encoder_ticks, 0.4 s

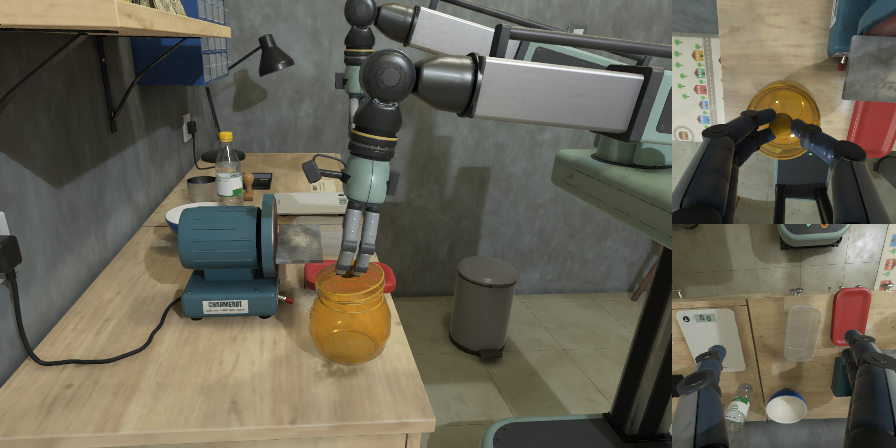R joints 5 104 182 0 -104 -95, 632 -222 235, 0 0 -100, 0 100 0, 126, tips 0 -75 146, 12 74 147, -12 74 147. L joints -1 95 177 -3 -86 91, 684 168 143, 16 4 -99, 0 -100 -4, 14, tips 0 15 145, 12 -17 146, -12 -15 146. Torso joints 642. Camera 748 724 418, -7 -93 -37, -100 7 2
2106,3234,182,2048,862,966,126,0,-75,146,12,74,147,-12,74,147,2034,3129,177,2018,1073,3084,14,0,15,145,12,-17,146,-12,-15,146,642

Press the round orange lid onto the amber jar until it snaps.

2106,3234,182,2048,862,966,126,0,-75,146,12,74,147,-12,74,147,2033,3120,148,2014,1138,3089,0,0,-14,129,12,8,135,-12,8,135,642
